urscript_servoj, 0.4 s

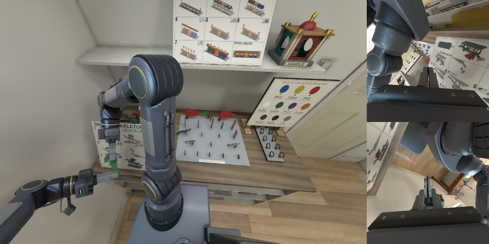R joints 35 -2 -1 114 18 82 -79, 284 -277 288, -1 68 -73, -62 57 54, 18. L joints -28 65 17 78 33 74 97, 277 -223 224, -78 -46 -41, 62 -57 -54, 3. Torso joints 531. Base. Head -86 49. Camera -22 -79 761, 5 -65 -76, -100 -7 0
servoj([0.6057, -0.0350, -0.0125, 1.9968, 0.3151, 1.4344, -1.3762]) # right
rq_move(213) # right
servoj([-0.4882, 1.1347, 0.2884, 1.3623, 0.5776, 1.2991, 1.6967]) # left
rq_move(248) # left
set_torso([0.531])
set_base([0.000, 0.000, 0.0000])
set_head([-1.4986, 0.8635])

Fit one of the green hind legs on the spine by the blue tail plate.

rq_move(254) # right
servoj([-0.4897, 1.1369, 0.2883, 1.3597, 0.5759, 1.3017, 1.6965]) # left
rq_move(254) # left
set_head([-1.4972, 0.8632])
